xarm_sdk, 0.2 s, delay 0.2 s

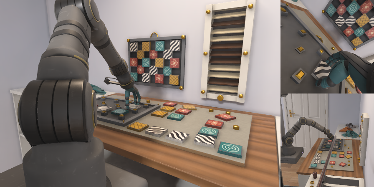R 572 225 32, 1 0 -100, 100 0 1, 54, tips 13 4 104, 18 70 105, 3 71 105. Base. Camera -114 -268 270, 82 53 -21, 54 -84 -1
arm.set_servo_cartesian([572.2, 225.1, 32.4, 179.3, 0.1, 90.0])
arm.set_gripper_position(568)
arm.move_thumb(12.8, 3.8, 104.3)
arm.move_index(17.9, 70.0, 105.2)
arm.move_middle(3.0, 70.5, 105.2)
base.move(0.0, 0.0, 0.0)

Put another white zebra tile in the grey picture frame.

arm.set_servo_cartesian([571.3, 195.1, 65.9, 179.4, 0.1, 90.0])
arm.set_gripper_position(649)
arm.move_thumb(12.7, -0.4, 104.3)
arm.move_index(18.0, 76.4, 105.2)
arm.move_middle(2.9, 76.3, 105.2)
base.move(0.0, -0.1, 0.0)
